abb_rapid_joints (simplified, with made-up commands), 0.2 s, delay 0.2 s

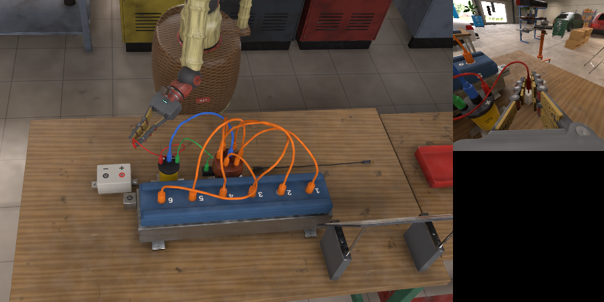R joints 16 -32 96 86 -137 46 -26, 540 -291 978, 63 -70 -33, -73 -69 7, 11. Torso joints 222. Base. Camera 1589 -351 2262, -59 21 -78, 20 97 11
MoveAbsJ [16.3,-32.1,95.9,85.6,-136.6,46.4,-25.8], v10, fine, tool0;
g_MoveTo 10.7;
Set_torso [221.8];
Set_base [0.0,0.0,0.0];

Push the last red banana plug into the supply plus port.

MoveAbsJ [18.0,-8.2,92.0,74.4,-146.3,63.0,-15.4], v500, fine, tool0;
g_MoveTo 0.1;
Set_base [-0.1,0.1,0.0];
